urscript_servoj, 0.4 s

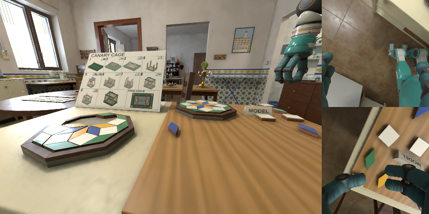R joints 100 113 -78 85 108 -85 -96, 429 -593 123, 1 1 -100, -2 100 1, 26, tips 0 -22 129, 12 21 131, -12 21 131. L joints 147 119 -78 131 -53 113 -40, 289 357 268, 0 0 -100, 0 -100 0, 126, tips 0 75 145, 12 -74 147, -12 -74 147. Torso joints 366. Base. Head -19 16. Camera 181 -30 155, 91 -31 -27, -32 -95 0
servoj([1.7372, 1.9757, -1.3693, 1.4802, 1.8858, -1.4804, -1.6700]) # right
rq_move(202) # right
set_thumb([0.000, -0.022, 0.129]) # right
set_index([0.012, 0.021, 0.131]) # right
set_middle([-0.012, 0.021, 0.131]) # right
servoj([2.5615, 2.0700, -1.3625, 2.2782, -0.9211, 1.9695, -0.6959]) # left
rq_move(0) # left
set_thumb([0.000, 0.075, 0.145]) # left
set_index([0.012, -0.074, 0.147]) # left
set_middle([-0.012, -0.074, 0.147]) # left
set_torso([0.366])
set_base([0.000, 0.000, 0.0000])
set_head([-0.3254, 0.2775])

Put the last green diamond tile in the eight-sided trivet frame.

servoj([1.6963, 1.9607, -1.4003, 1.4738, 1.8955, -1.4099, -1.6838]) # right
rq_move(199) # right
set_thumb([0.000, -0.023, 0.129]) # right
set_middle([-0.012, 0.022, 0.131]) # right
set_base([0.000, 0.000, 0.0002])
set_head([-0.3227, 0.2775])
